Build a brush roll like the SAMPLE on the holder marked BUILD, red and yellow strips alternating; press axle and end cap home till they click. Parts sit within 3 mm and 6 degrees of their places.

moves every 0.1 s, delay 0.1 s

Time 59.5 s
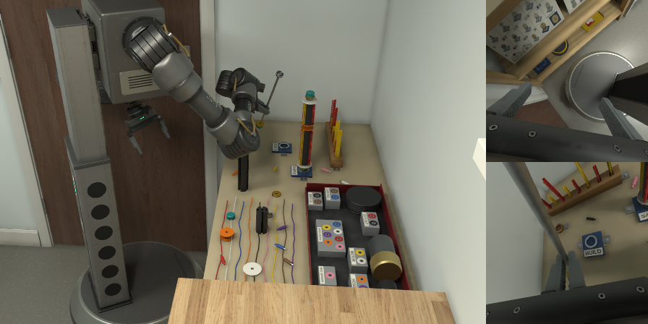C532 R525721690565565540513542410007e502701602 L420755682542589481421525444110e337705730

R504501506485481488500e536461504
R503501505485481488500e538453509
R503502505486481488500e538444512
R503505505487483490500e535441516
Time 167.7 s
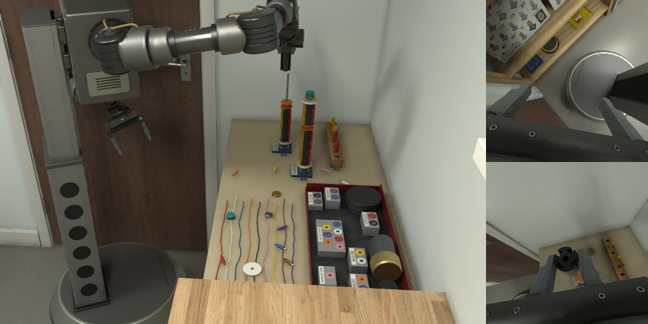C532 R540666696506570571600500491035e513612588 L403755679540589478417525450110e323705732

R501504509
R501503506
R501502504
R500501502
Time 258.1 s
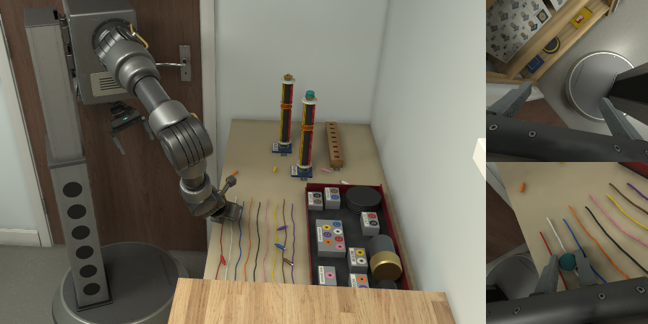C532 R495759585528569566592500461027e471654512 L405755679540589478417525450110e325706732

R500484500
R500472500
R500476501
hold
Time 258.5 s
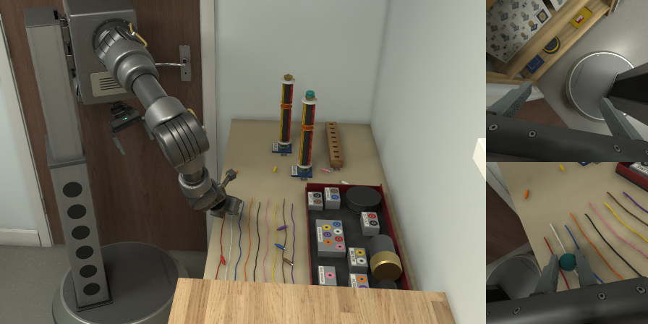C532 R495752585528570566592500461027e470649510 L405755679540589479417525450110e325706732

hold
hold
R500500500
R504493509
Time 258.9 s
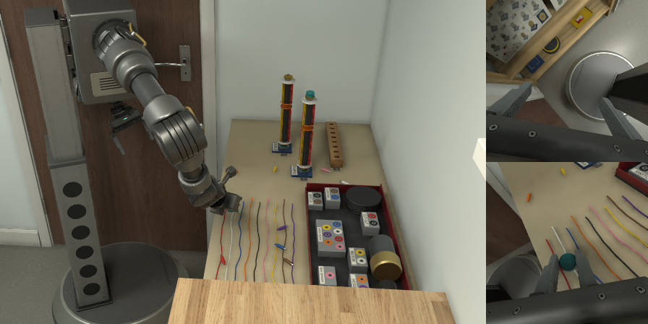C532 R495751585528569566592500461027e469648509 L405755679540589479417525450110e325706732

R511481525
R517472539
R519468544
R520468544
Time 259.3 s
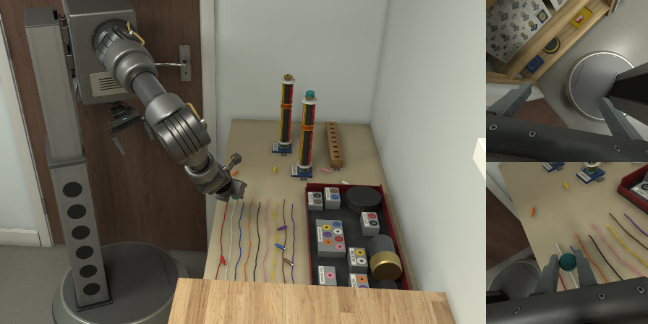C532 R500743596528569566592500461027e470647510 L405755679540589479417525450110e325706732

R520467543
R520467543e525495517
R519468543e527495520
R519468544
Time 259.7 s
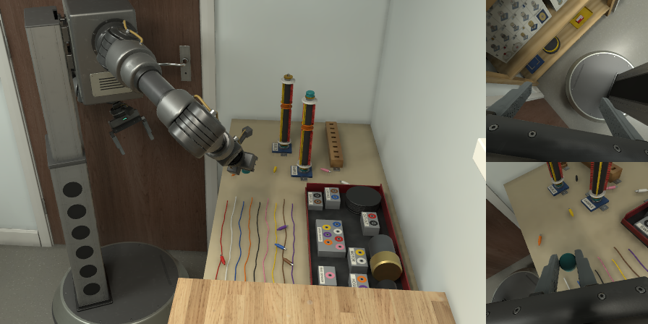C532 R508730613528569566592500461027e478645515 L405755679540589479417525450110e325706732

R519468544
R520468544
R520468543
R520468544
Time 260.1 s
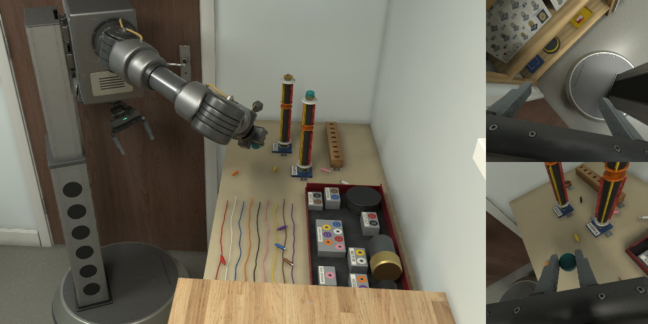C532 R516716632528569566592500461027e493643528 L405755679540589479417525450110e325705733

R519468544
R519468544e530481540
R520467543e527479541
R519468543e525478542 Le499500499
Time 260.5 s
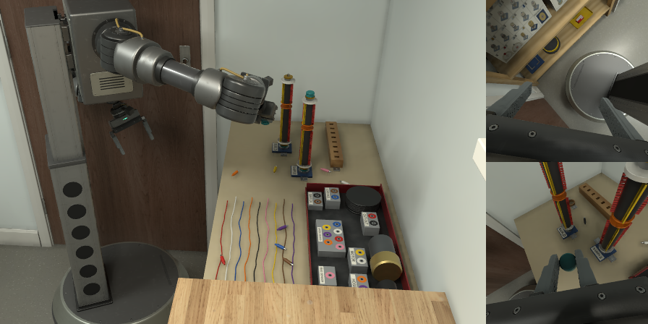C532 R524703650528569566592500461027e504636543 L405755679540589478417525450110e325706733

R519468543e521479542
R519468544e519479543
R520467544e516478543
R519468544e513476544
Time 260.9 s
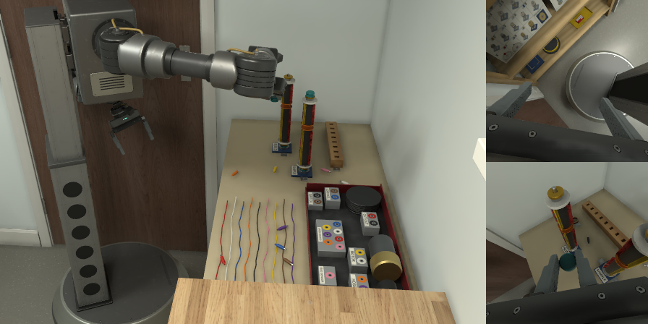C532 R531692665528569566592500461027e510630556 L405755679540589478417525450110e325706732

R519467543e510477542
R517474538
R513484529
R508495519
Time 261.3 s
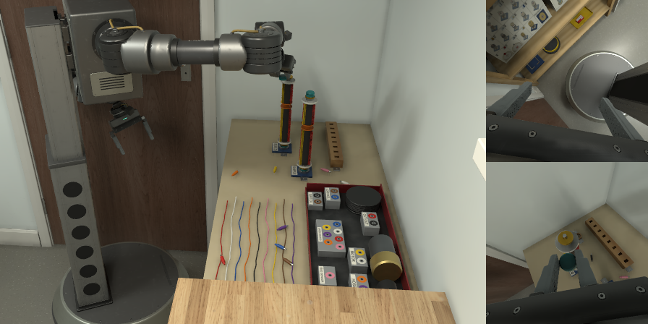C532 R538681682528570566592500461027e515621575 L405755680540589478417525450110e325706732

R506498512
R504499508
R503499505
R501500503
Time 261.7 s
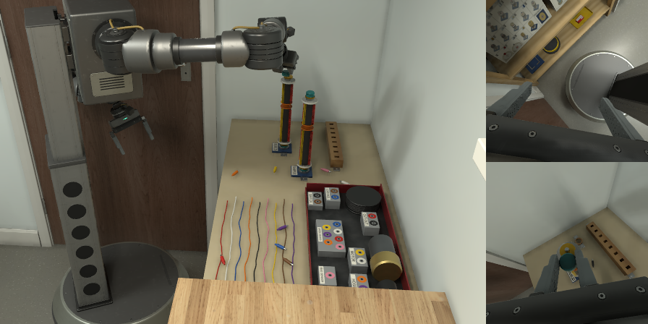C532 R540680686528570566592500461027e515620579 L405755679540589478417525450110e325706732

hold
hold
hold
R504500510
R507501518
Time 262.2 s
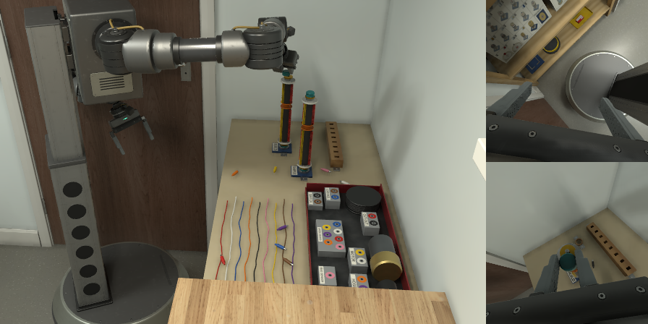C532 R541680687528569566592500461027e516621581 L405755679540589479417525450110e325706732

R507502518
R504503510
R501503503
R500504499
